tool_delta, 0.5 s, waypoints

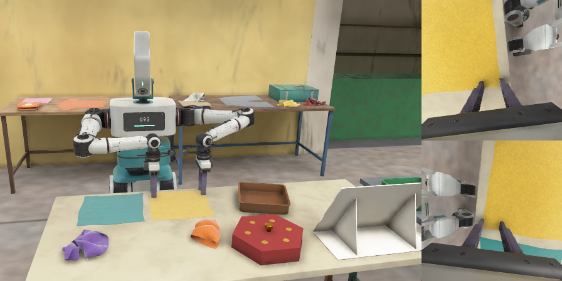R -245 793 1660, 0 100 0, 21 0 -98, 45. L -14 793 1707, 0 100 0, -22 0 98, 45. Base. Camera 1606, 1 30 95, 100 -4 0

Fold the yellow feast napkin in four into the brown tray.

R500506502500501500493 L500494502500500500481 B500500500
